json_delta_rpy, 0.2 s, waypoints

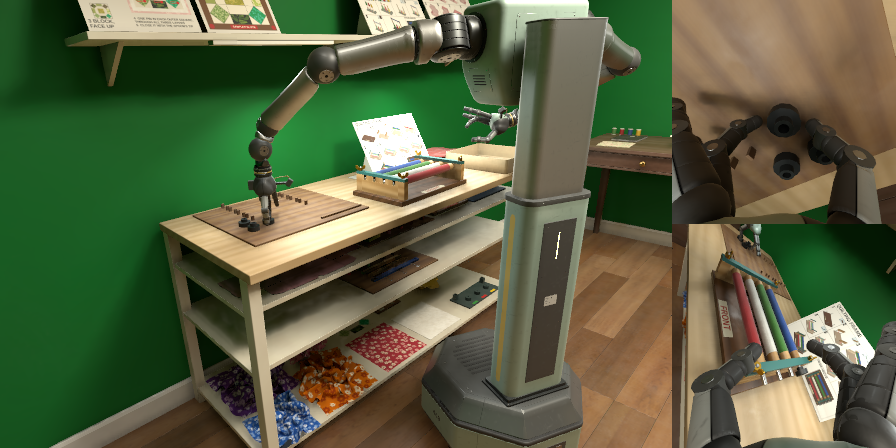R 472 -150 225, 27 93 -26, 70 -1 71, 52, tips 0 -35 145, 23 102 129, 0 34 146, -23 103 129. L 343 744 32, 2 -1 -100, -96 28 -2, 50, tips 0 35 145, 23 -102 129, 0 -33 147, -23 -101 131. Base. Camera -1069 953 503, 90 -29 -34, -32 -95 -5

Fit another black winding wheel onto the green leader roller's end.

{"right": {"position": {"x": 0.0, "y": 0.1, "z": 0.0}, "thumb": {"thumb_x": 0.0, "thumb_y": 0.0, "thumb_z": -0.2}, "index": {"index_x": 0.0, "index_y": 0.5, "index_z": -0.8}, "middle": {"middle_x": 0.0, "middle_y": -0.3, "middle_z": 0.0}, "ring": {"ring_x": 0.0, "ring_y": 0.1, "ring_z": -0.1}}, "left": {"position": {"x": 0.3, "y": -0.2, "z": -5.7}, "thumb": {"thumb_x": 0.0, "thumb_y": 0.2, "thumb_z": -0.1}, "index": {"index_x": 0.0, "index_y": 0.4, "index_z": 0.1}, "middle": {"middle_x": 0.0, "middle_y": -0.1, "middle_z": 0.0}, "ring": {"ring_x": 0.0, "ring_y": -2.3, "ring_z": -2.2}}, "base": {"forward": 0.0, "left": -0.1, "turn_left": 0.0}}
